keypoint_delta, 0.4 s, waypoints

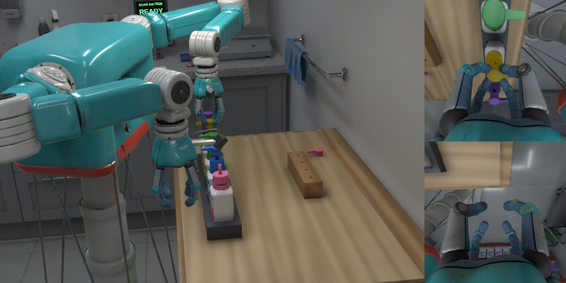R -88 489 918, 1 100 0, -66 1 -75, 41, tips 0 -27 123, 28 0 123, 0 27 123, -28 0 123. L -32 520 1417, 0 100 -1, -64 0 -77, 21, tips 0 18 122, 18 0 122, 0 -17 123, -17 0 122. Base. Camera 730, -2 38 92, 100 5 0

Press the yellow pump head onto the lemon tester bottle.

R500500500503500503497500497i500500500m500500500r500500499 L500507500510501512489501488t500473481i465501473m500537470r536500471 B500500500
